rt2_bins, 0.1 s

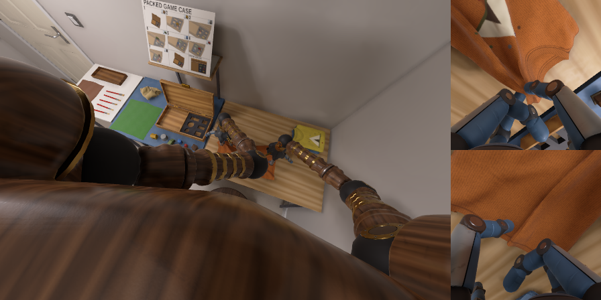R 550 -202 39, 0 0 -100, 100 -2 0, 70, tips 0 -42 179, -26 0 114, 0 47 182, -145 0 158. L 538 177 83, -5 0 -100, -100 2 5, 2, tips 0 9 177, -26 0 114, 1 -13 179, -140 0 160. Base. Head 18 69. Camera 90 15 1127, 34 12 -93, 31 -95 0

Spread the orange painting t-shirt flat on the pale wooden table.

0 130 127 128 128 128 128 169 128 128 128 128 128 128 128 127 127 128 128 128 128 128 128 128 128 128 255 128 128 128 128 128 128 128 128 128 128 128 128 128 128 128 128 128
